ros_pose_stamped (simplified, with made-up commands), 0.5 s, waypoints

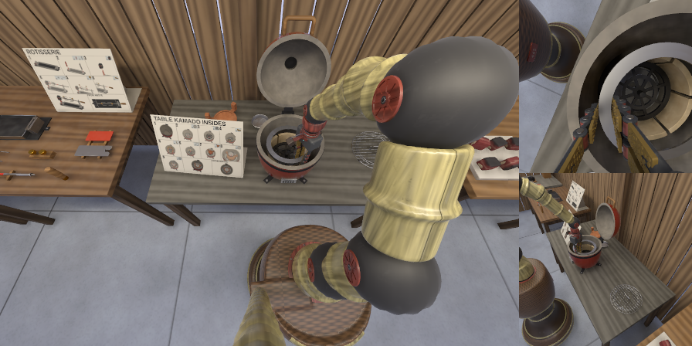R 468 -21 207, -1 0 -100, 91 41 -1, 23. Base. Camera 40 187 940, 45 -3 -89, -6 -100 0
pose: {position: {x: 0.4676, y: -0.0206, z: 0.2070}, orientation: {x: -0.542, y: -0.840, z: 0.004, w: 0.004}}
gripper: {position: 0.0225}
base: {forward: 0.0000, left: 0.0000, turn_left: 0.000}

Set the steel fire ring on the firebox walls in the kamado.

pose: {position: {x: 0.4685, y: -0.0209, z: 0.1946}, orientation: {x: -0.542, y: -0.841, z: -0.003, w: -0.001}}
gripper: {position: 0.0012}
